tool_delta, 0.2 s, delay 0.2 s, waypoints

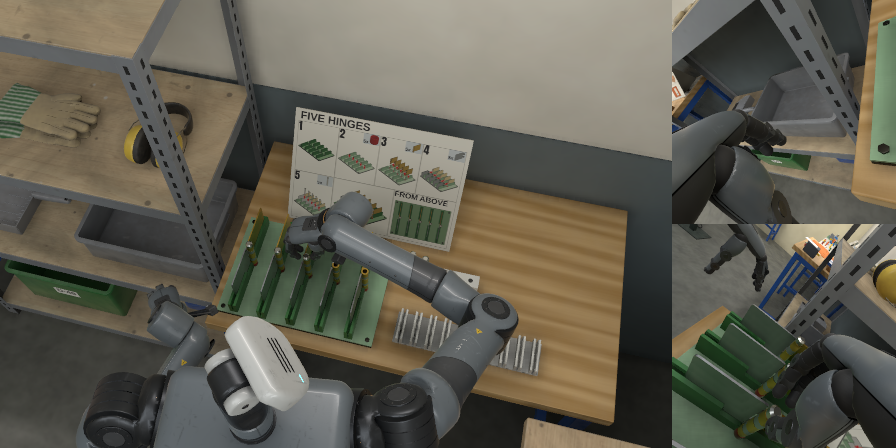R -112 1407 743, 0 100 0, -97 0 26, 19, tips 17 30 123, 25 65 124, 6 65 124, -13 40 66. L -409 1480 626, 0 100 0, 48 0 -88, 96, tips 17 13 122, 29 -106 123, 6 -107 125, -18 -107 121. Base. Camera 1537, -3 86 50, 100 3 0

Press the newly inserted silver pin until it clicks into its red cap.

R500500507499499500501t500500500i500500500m500500501r500500500 L500500500 B500500500
